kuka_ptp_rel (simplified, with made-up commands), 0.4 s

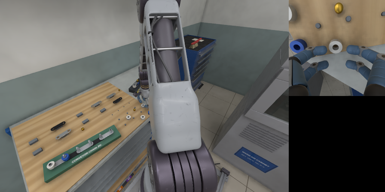R joints 40 41 115 0 24 -30, 638 -324 23, 1 0 -100, 98 -18 1, 38, tips 18 -26 130, 18 27 131, -18 27 130, -18 -27 130. Torso joints 464. Base. Camera 242 127 604, 51 -57 -65, -74 -67 0

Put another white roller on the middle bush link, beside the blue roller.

PTP_REL {A1 -0.03, A2 1.29, A3 -0.01, A4 0.00, A5 -1.28, A6 0.03}
GRIP(24.8)
SET_thumb({thumb_x 0.0, thumb_y 4.0, thumb_z 0.0})
SET_index({index_x 0.0, index_y -6.5, index_z 0.0})
SET_middle({middle_x 0.0, middle_y -7.3, middle_z 0.0})
SET_ring({ring_x 0.0, ring_y 7.3, ring_z 0.0})
